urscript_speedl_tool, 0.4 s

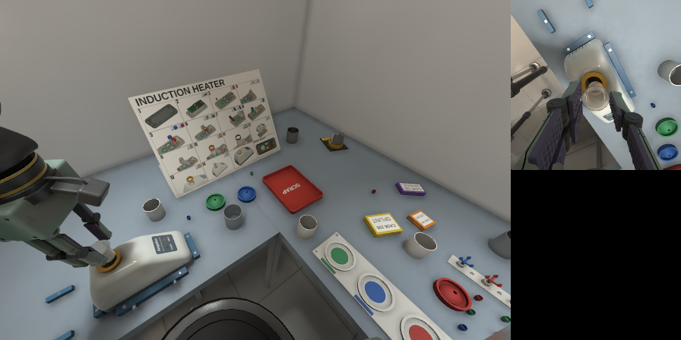R -265 303 145, 0 100 0, -7 0 100, 33. Base. Camera 467, 0 68 73, 100 0 0

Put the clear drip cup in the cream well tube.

speedl(in_tool([0.003, -0.005, 0.005, 0.00, 0.00, 0.00]), a=5)
rq_move(188)
set_base([0.000, 0.000, 0.000])
